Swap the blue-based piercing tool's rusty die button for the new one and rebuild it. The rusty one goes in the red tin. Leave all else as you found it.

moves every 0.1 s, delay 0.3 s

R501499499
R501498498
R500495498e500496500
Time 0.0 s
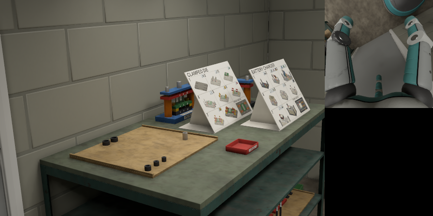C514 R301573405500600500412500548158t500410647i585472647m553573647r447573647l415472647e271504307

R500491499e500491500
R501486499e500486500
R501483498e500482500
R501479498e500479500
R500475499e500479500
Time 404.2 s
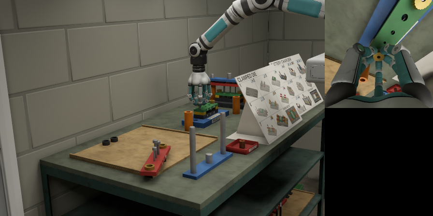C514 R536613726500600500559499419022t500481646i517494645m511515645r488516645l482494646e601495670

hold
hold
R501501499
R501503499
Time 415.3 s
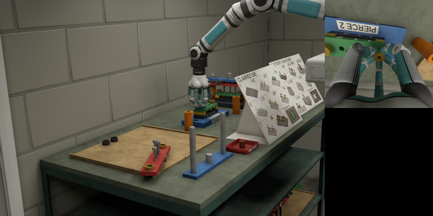C514 R535616726500600500400500493020t500481645i518494645m510515645r490514645l484494645e601496671

R501497499499551500500
R501497499500551500500
R501497499500551500500
R500497499500552500500t500519488m485475480r514477482
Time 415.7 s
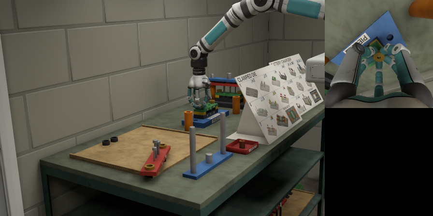C514 R536616726500600500423500564020t500481645i518494645m510515646r491514645l483494645e601497671

R500497499500554500500
R500497499500554500500
R500497499500553500500
R500497499500553501500
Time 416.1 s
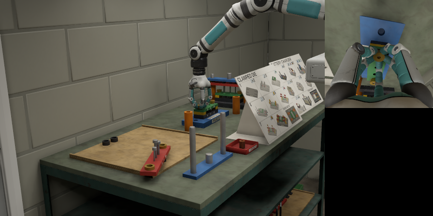C514 R536616726500600500491500600020t500481645i518494645m510515645r491514645l483494645e601497671

R500497500500554501500
R500497500500554500500
R500497500500553500500
R500497500500553501500
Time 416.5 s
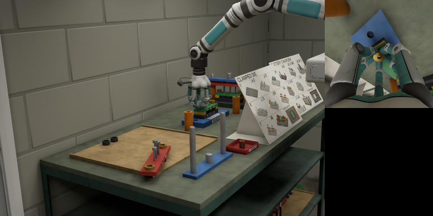C514 R536616726500600500565500576020t500481645i518494645m510515646r491514645l483494645e601497671

R500497500500554501500
R500497500500554500500m485474480r513477483
R500497500500547500500
R500497500500527500500
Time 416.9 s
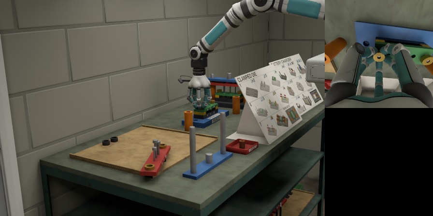C514 R536616726500600500600500505020t500481645i518494645m511515646r491514645l483494645e601497671

hold
hold
R501497501500498501500t500518489i475509483m486476482r512479485l523509484
R501497501500496501500t500508496i488504493m494488493r505490494l511504494
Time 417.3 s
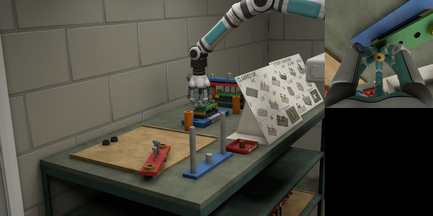C514 R536616726500600499588499453020t500481645i518494645m511515646r491514645l484494645e600497671

R501497501500495501500t500499500i500500501m500499500r501500500l501500500
R501498500500494500500i501500500m501500500r500501500l499500500
R501498500501490500500
R501499500501483500500t500500499i500499499m500500499r500500499l500500499
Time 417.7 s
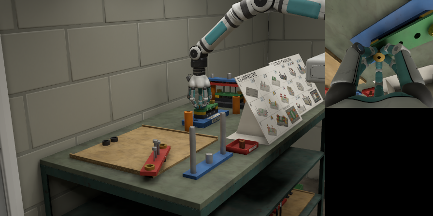C514 R536616726500600499590500456022t500481645i518494645m511516646r490515645l483494645e601497671

R501499500500469500500t500498500i501499499m501500499r500501499l499500499
R501499500500456500500t500497500i503498499m502501499r499502499l497500499
R501499500500449501500
R502499500500447501500t500499500m501501500
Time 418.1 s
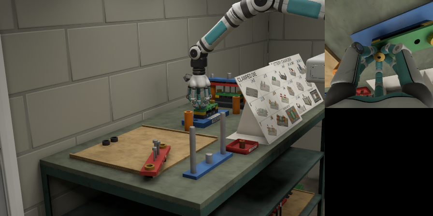C514 R535616726500600500597500475026t500480645i520494646m512518646r489516646l481493646e601496671

R502499500500447500500i500500501l500499500
R502499500500447500500i500500501m501502500r499501500l499499501
R501499500500447500500t500498501i501500501m501502501r498502501l498499501
R501499500500447500500
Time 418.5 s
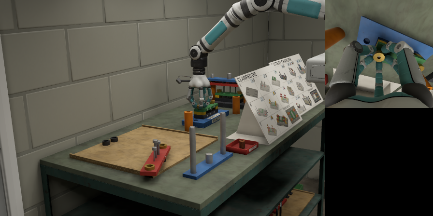C514 R535616726500600500587500549030t500477645i523492645m514519646r488518645l479493645e601496671

R501499499500446500500t500498501i502500501m501501501r498502501l498500501
R501499499500446500500t500498501m501501500l498500501
R502499500500447500500
R502499500500449500500r499501501
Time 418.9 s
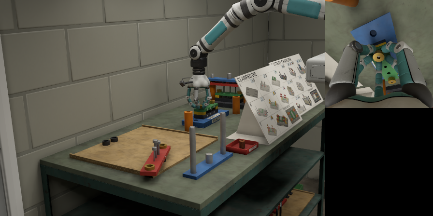C514 R535616726500600500525500597034t500475646i523492646m515521647r486520646l477492646e601497671

R501499500500449501500
R501499500500449501500
R502499500500449500500
R501499500500449500500
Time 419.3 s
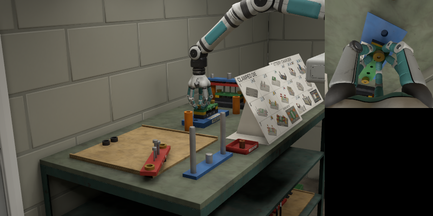C514 R535616726500600500449500586037t500474647i524492646m515521646r485521646l476492647e601497671

R501499500500449500500
R501499500501450500500
R501499500501450501500
R501498499500449501500
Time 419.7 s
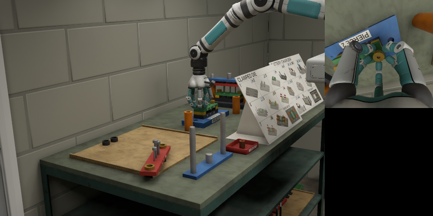C514 R535616726500600499403500526037t500474647i524492646m515521646r485522647l476492647e601497671

R502499499500449500500
R502499500500449500500
R501499500500449500500
R501499500501449500500
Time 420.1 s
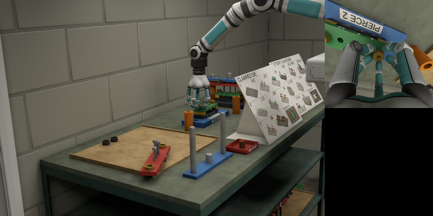C514 R535616726499600500412499452037t500474647i524492646m515521646r485522647l476492647e601496671

R501499499501449500500
R501499500500449500500
R502499500500449500500
R502499500500449501500
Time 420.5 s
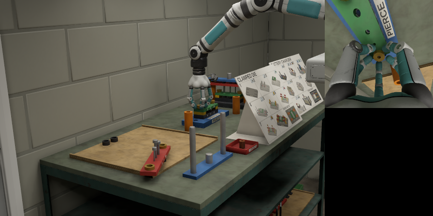C514 R535616726500600500471500404037t500474647i524492646m515521646r485522647l476492647e601497671

R501498500500453501500
R501499500500471500500
R501499500500490500500
hold
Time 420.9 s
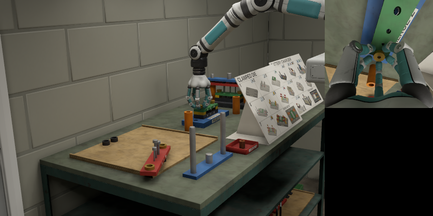C514 R535616726499600500545500411037t500474647i524492646m515521646r485522647l476492647e601496671

R502499500500500500500
Rt500502500i499500500m499499500r501498500l502500500
R501499500500502500500t500505500i495501500m497496500r503496500l505501500
R501499500500504500500t500505500r503495500
R501499499500505500500t500505500i495502500m497496500r503495500l505502500
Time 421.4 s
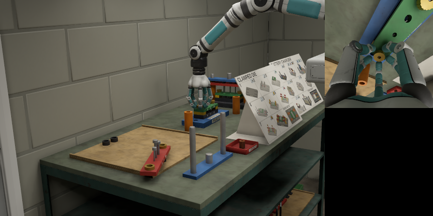C514 R535616726500600499560500420037t500474647i524492646m515521646r485522647l476492647e601497671

R501499499500506500500t500504500i496502500m497496500r503496500l504502500
R501498500500509501500t500505497i493503496m496494496r505494496l507503496
R501499500500516501500t500511493i483506490m490486490r510486490l517505490
R501499500500530500500t500517489i475508483m485480483r514480483l525507483
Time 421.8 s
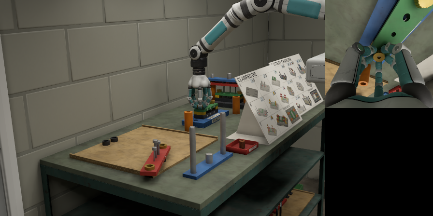C514 R536616726500600499556499417027t500479647i520493647m513518647r487517647l480493647e601497671

R501498500500543500500t500514492i479507487m487484487r511483487l521506487
R501497500500550500500t500514492i478507486m486483487r512483487l522506486
R501497500500551500500t500517490i474508483m483481484r514480484l525508483
R501497499500551500500t500519488i472509480m481478481r516477481l528508480
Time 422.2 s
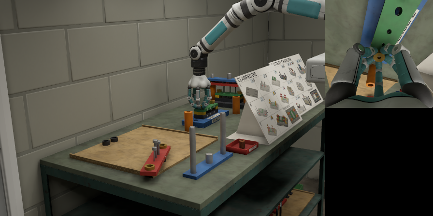C514 R535616726499600499531500405021t500482645i518494646m512515645r490515645l482495646e601497671

R501497499500551500500
R501497499499551500500r516478481
R501497500499551500500m482479481l528509480
R501497500500551500500
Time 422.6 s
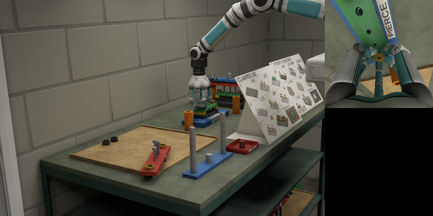C514 R535617726499600500457500410020t500482645i518494646m512515645r490514645l483494645e601496671

R501497499500551500500
R501497499500551500500
R501497499499551500500
R501497499500551500500i472508480
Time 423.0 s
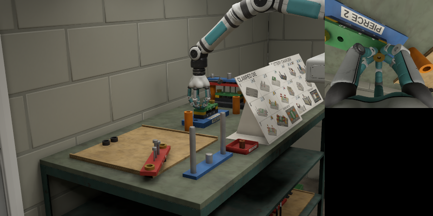C514 R536617726500600500407500465020t500482645i518495646m512514645r490514645l483494645e601497671

R501497499500551500500
R501497499500551501500
R501497499500551501500
R500497499500551500500
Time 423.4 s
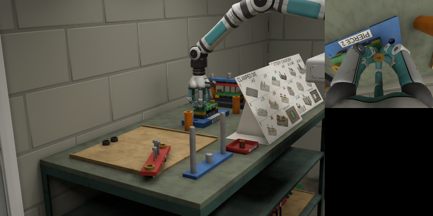C514 R536617726500600500408500540020t500482645i518495645m512515645r489514645l483494645e600497671

R500497500499552500500
R500497500500553501500i472507480m481480481l528510479
R500497500500554500500
R500497500500554500500
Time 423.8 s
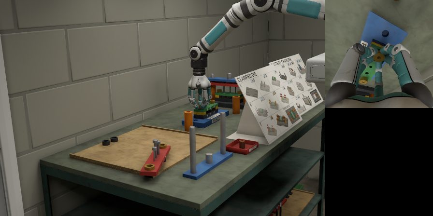C514 R536617726500600500461500592020t500482645i518495645m511515645r489514645l483494646e600497671

R500497500500554500500
R501497500500553501500
R501497500500553501500
R501497500500554500500
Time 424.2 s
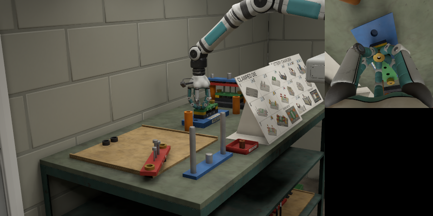C514 R536617726501600499540500592020t500482645i518494645m511515645r489514645l482494645e600497671

R501497500500554500500
R501497500500553500500
R501497500500553500500
R501497500500547500500
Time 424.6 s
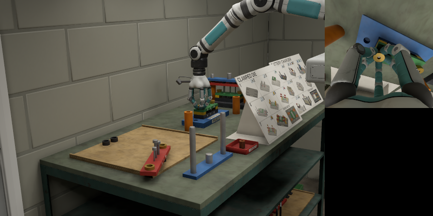C514 R536617726500600499594501535020t500482645i518494645m511515645r489514645l483494645e601497671

R501497500500527500500
hold
Rt500515491i476504484m483483486r514482486l524507483
Rt500512493i479503488m485487489r512486489l521506487
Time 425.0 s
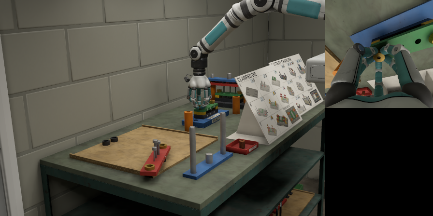C514 R536617726499600499592500460020t500482645i518495645m511515645r489514645l483494645e601497671

Rt500508496i486502492m490491493r508490493l514504492
R501498500500498500500t500502499i496501498m498497498r502497498l504501498
R501498500500496500500t500500499i500501500m500499500r500499500l500501500
R501498500500495500500t500499500i500500499m500500499r500500499l500500499
R501498500500494500500i500499499m500500499r500500499l500500499
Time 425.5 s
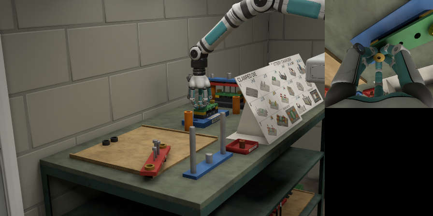C514 R536617726500600499589500453021t500482645i518494646m511515645r489515645l482494646e601497671

R501499499500490500500t500499500i500499499m500500499r500500499l500500499
R501499499500481500500t500497500i503498500m502502500r499502500l497499500
R502499500500465500500m502502500r499503500
R502499500500453500500
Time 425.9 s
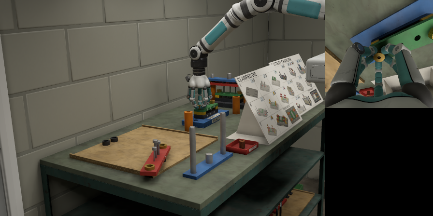C514 R535616726500600499592500460025t500480645i520494646m512517645r487516646l480493646e601497671

R502499500500448501500r500501500l499500500
R501499499500447501500t500498500i502500500m501501500r499502500l498500500
R501499500500447500500t500497501i502499501m501502501r499502501
R501499500501446500500l498499501
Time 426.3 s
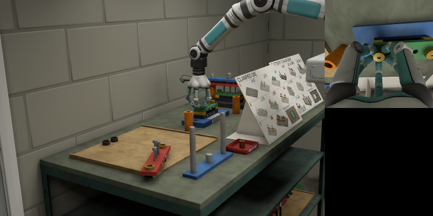C514 R536616726500600499600500507030t500477645i522493646m514519645r486518646l478493646e600497671

R501499500500446501500t500498501r499502501
R501499499500447500500i501500500
R502499500500447500500l499500500
R501499500500447500500
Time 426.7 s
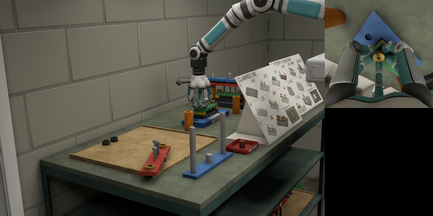C514 R535616726500600500564500577034t500475646i524492646m515520646r485520646l476492646e600497671

R502499500500447500500
R501499499500447500500
R501498500500447501500
R501499500500446501500
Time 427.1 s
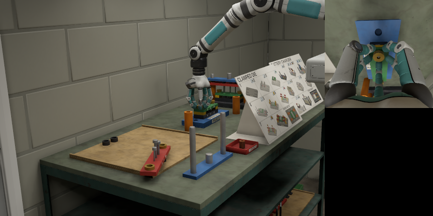C514 R535616726500600500489500599036t500474647i525492646m515521646r485521647l475492647e600497671

R502499500500446500500
R502499499500447500500
R501499500500447500500
R501499500501447500500
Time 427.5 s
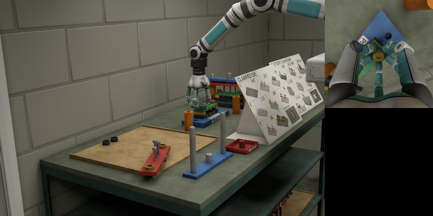C514 R535616726500600500421500561036t500474647i525492646m515521646r485521647l475492647e601497671

R501499500500448500500
R501498500500449500500
R502499500500449501500
R501499500500449501500
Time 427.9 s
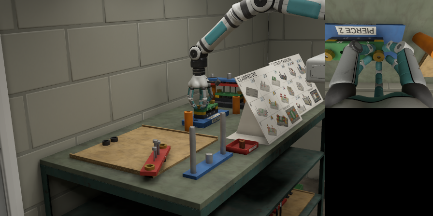C514 R535616726500600500401500485036t500474647i525492646m515521646r485521647l475492647e600497671

R501499500500450500500
R501499499501450500500
R501499499501449501500
R502499500500449500500
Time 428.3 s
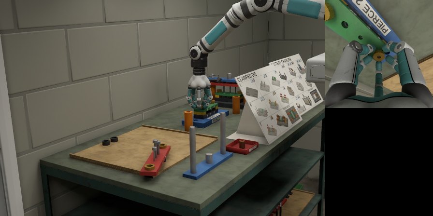C514 R535616726499600499439499420036t500474647i525492646m515521646r485521647l475492647e601497671

R502499500500448500500
R501499500500449500500
R501499500500465500500
R502499500500486500500
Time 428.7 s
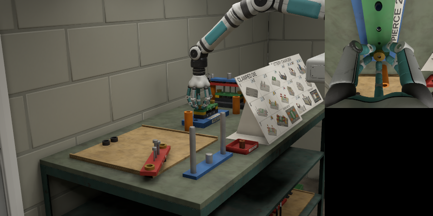C514 R535616726500600500511500401036t500474647i525492646m515521646r485521647l475492647e601497671

hold
hold
R501499499
hold
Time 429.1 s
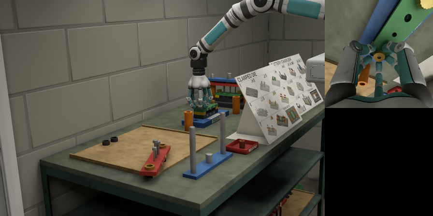C514 R536616726500600499559499419036t500474647i525492646m515521646r485521647l475492647e600497671

Rt500503500i498501500m499498500r502498500l503501500
R501499500500502501500t500505500i496501500m498497500r503496500l505501500
R501499500500504501500t500505500i496501500m497497500r503496500
R502499500500505500500t500505500i495501500m497497500r503495500l505501500
R502499500500507500500i495501500m497496500l504502500
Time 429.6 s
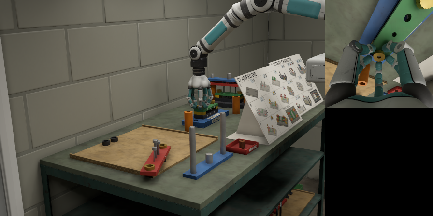C514 R535616726500600500559500419035t500475647i525492646m515520646r485521647l475492647e601497671

R501499500500511500500t500502499i497501499m499497499r502497498l503501499
R501499500500520500500t500511494i486505492m492488492r509487491l514505492
R501499499500536500500t500518489i476509483m485480483r516478482l525507483
R501499500500548500500t500521486i472510479m482477479r518475479l528508479
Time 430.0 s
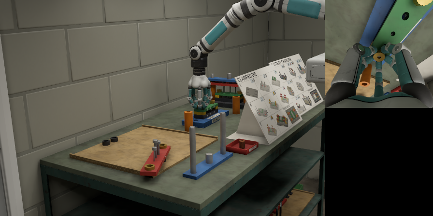C514 R535616726499600500552500415025t500480647i520493647m512517647r488517647l481494647e601497671

R501498500500553500500t500520487i473511480m482478481l527507480
R501498499499553500500r517477480l527506481
R501498499499553500500
R501498499500554500500
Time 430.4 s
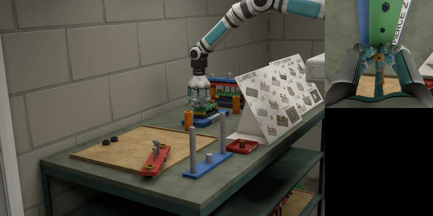C514 R535617726500600500505500400020t500482645i517493645m511515645r489514645l483495645e601497671

R501498499500554500500
R501498499500553500500i475512481r518477480l527505481
R501498499500553500500
R501498499499553500500
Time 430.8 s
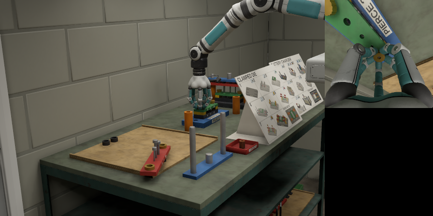C514 R536617726500600500431500427020t500483645i517493645m511515645r489514645l483495645e601497671

R500498499499554500500
R500498499500554500500
R500498499500553500500
R500498499500553500500i475513481m482479481r518478480l527505481
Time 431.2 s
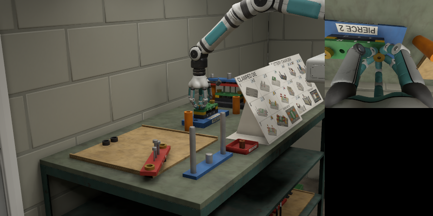C514 R536617726500600500400500499020t500483645i517493645m511515645r489514645l483495645e601497671

R500498500500554500500
R500498500500554501500
R500498500500553501500
R500498500500553500500
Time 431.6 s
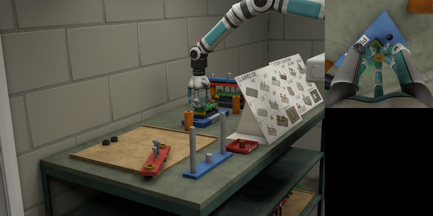C514 R536617726500600500430500571020t500483645i517493645m511515645r489514645l483495645e600497671

R500498500500553500500r520478480l527504482
R500498500500554501500
R501498500500554501500
R501498500500553500500
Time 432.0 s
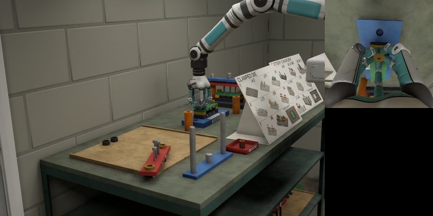C514 R536617726501600500503500600020t500483645i517494645m510515645r488514645l483495645e600497671

R501498500500553500500
R501498500500553500500
R501498500500554500500
R501498500500554500500
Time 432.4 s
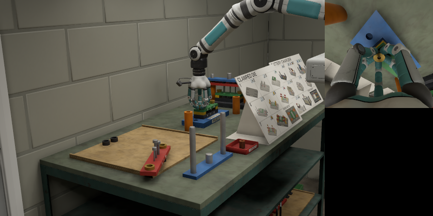C514 R536617726500600500574500567020t500483645i518494645m510515645r488514645l483494645e600497671

R501498500500553500500m483478481r521479480l527505482
R501498500500545500500
R501498500500525500500
Rt500518489i476513483m483479482r520480482l525504483
